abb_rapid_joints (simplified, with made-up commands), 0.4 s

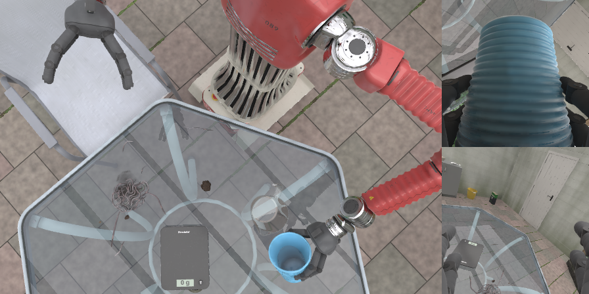R joints 61 31 -20 131 57 -70 87, 518 -69 542, 68 72 -11, 69 -59 42, 126, tips 18 -74 147, 18 74 147, -18 74 147, -18 -74 147. L joints 88 108 -114 113 -62 -12 11, 467 579 194, 94 0 -34, 23 72 65, 90, tips 19 54 147, 18 -53 147, -18 -57 147, -18 56 147. Torso joints 394. Camera 445 248 1164, -5 -6 -100, -74 67 -1
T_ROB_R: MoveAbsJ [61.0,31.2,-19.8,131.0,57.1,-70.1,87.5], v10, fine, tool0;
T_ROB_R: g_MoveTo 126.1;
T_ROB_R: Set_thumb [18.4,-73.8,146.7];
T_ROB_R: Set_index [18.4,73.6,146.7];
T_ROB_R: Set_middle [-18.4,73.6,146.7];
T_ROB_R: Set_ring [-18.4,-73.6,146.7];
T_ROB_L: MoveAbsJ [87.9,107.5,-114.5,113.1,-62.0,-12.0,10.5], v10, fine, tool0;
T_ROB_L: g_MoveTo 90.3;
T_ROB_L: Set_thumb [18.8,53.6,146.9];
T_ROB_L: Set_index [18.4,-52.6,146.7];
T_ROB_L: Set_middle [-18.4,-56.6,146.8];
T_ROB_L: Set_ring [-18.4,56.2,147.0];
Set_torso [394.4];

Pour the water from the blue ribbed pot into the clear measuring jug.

T_ROB_R: MoveAbsJ [60.9,31.2,-19.7,131.1,57.2,-70.1,87.5], v10, fine, tool0;
T_ROB_L: MoveAbsJ [81.2,107.7,-109.9,116.8,-56.1,-18.5,-0.9], v80, fine, tool0;
T_ROB_L: g_MoveTo 75.8;
T_ROB_L: Set_thumb [18.4,16.7,141.8];
T_ROB_L: Set_index [19.4,1.4,134.7];
T_ROB_L: Set_middle [-17.4,-2.6,137.8];
T_ROB_L: Set_ring [-17.4,1.3,137.0];
